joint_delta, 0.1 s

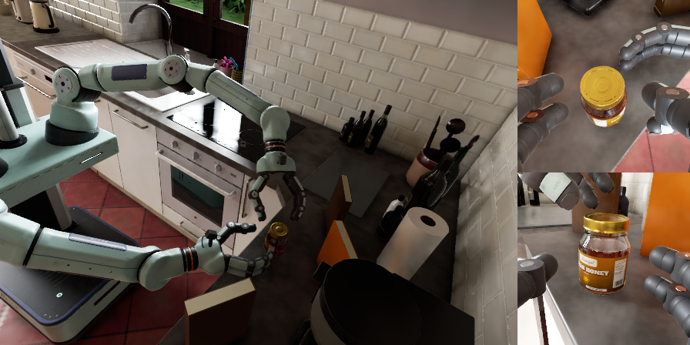R joints 12 84 37 60 75 31 -75, 894 113 872, 61 79 -5, 79 -61 0, 86, tips 0 -55 177, 15 53 178, -15 53 178. L joints 12 63 16 40 -7 61 5, 911 185 941, 47 -58 -67, -78 -63 0, 72, tips 0 48 176, 15 -47 178, -15 -47 178. Torso joints 441. Camera 1058 -383 1508, -30 74 -60, 87 47 15

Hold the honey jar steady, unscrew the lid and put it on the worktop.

R447538471403471514562493t500504500i500496500m500496500 L482534485453489513511486t500489499i500509499m500509499
